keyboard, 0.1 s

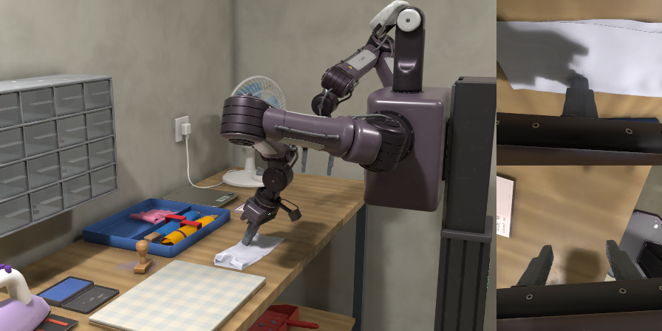R 205 435 1702, -9 99 14, 99 10 -10, 67. L -8 568 1457, -39 90 20, -53 -4 -85, 0. Base. Camera 1405, 0 24 97, 100 1 0

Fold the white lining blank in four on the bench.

L> r5 z7
